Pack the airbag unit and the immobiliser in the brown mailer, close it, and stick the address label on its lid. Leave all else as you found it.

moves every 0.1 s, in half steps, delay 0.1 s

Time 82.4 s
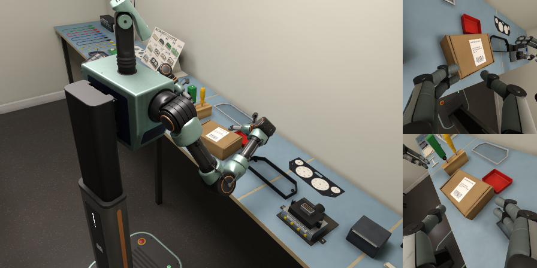C536 R558726572472562573594532509092t500445646i512554647m488554647e526715470 L496726630565571472531441425039t500529646i512472647m488472647e408716593

hold
hold
hold
hold
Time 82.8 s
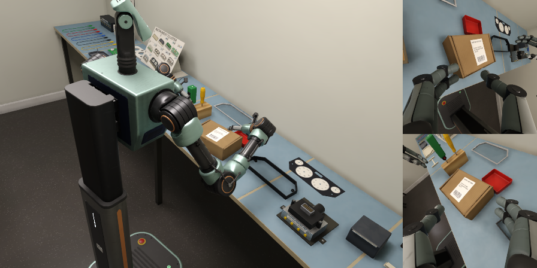C536 R558726572472562573594532509095t500443646i512556647m488555647e526715471 L495726630565571472531442424040t500529646i512472647m488472647e406716594

R496498498
R495498497
hold
hold
hold
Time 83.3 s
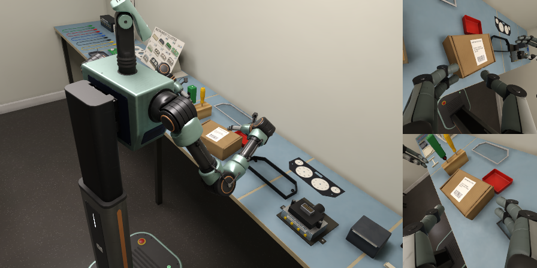C536 R558726571472562573594532509095t500443646i512556647m488555647e526715470 L495726630565571472531442424040t500529646i512472647m488472647e407716593

hold
hold
hold
hold
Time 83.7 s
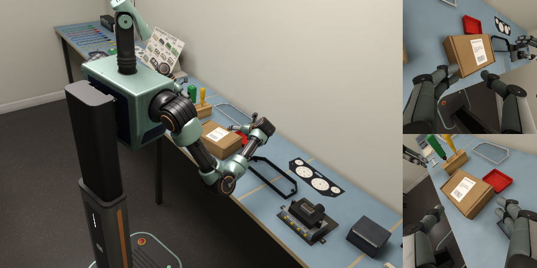C536 R558726571472562573594532509095t500443646i512556647m488555647e526715470 L495726630565571472531442424040t500529646i512472647m488472647e407716594

hold
hold
hold
hold
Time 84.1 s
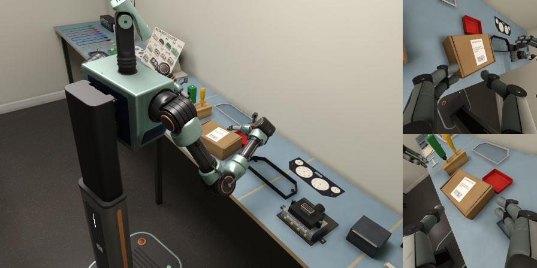C536 R558726571472562573594532509095t500443646i512556647m488555647e526715470 L495726630565571472531442424040t500529646i512472647m488472647e407716594

done
